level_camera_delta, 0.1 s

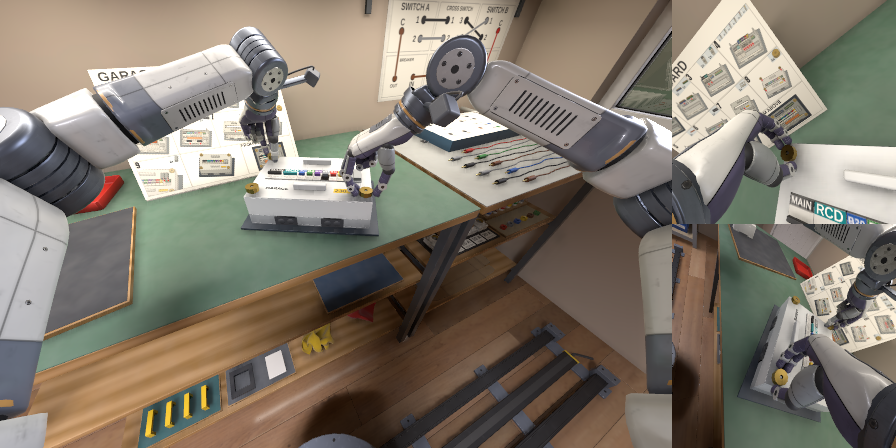R 60 240 378, 1 100 0, -98 1 22, 26, tips 15 26 125, 24 67 125, 7 67 125, -10 43 56, -22 41 51. L -162 240 546, 0 100 -1, 48 -1 -88, 26, tips 15 -26 124, 24 -66 125, 6 -67 126, -10 -42 56, -22 -42 51. Base. Head -2 41. Camera 336, 0 66 75, 100 0 0

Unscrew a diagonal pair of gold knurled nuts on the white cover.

R500500500500554501501t500499500i500500500m500500500r500499504l500499503 L500500500501555499501t500500500i500499500m500500500r500501506l500501503 B500500500
